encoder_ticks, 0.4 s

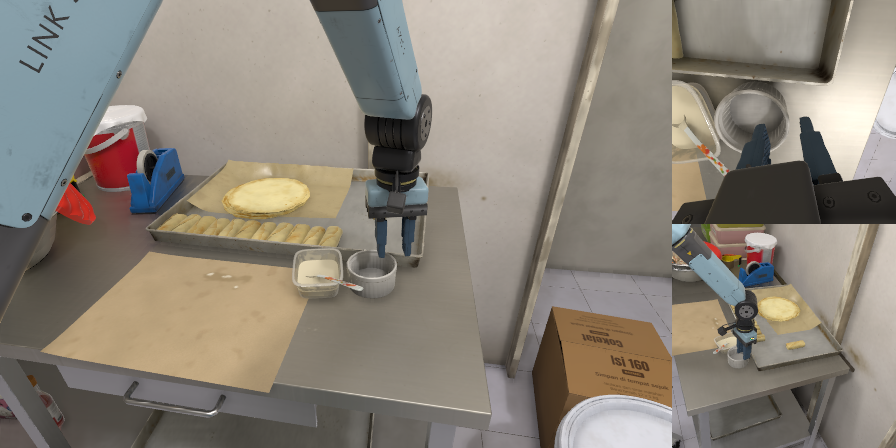R joints 78 36 11 104 -10 41 -30, 383 -603 79, -1 0 -100, -51 -86 0, 34. Camera -57 -202 471, 73 -47 -50, -56 -83 -4
2932,2456,2171,3231,1934,2517,1702,34

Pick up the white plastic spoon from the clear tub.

2876,2409,2171,3258,1855,2597,1662,34
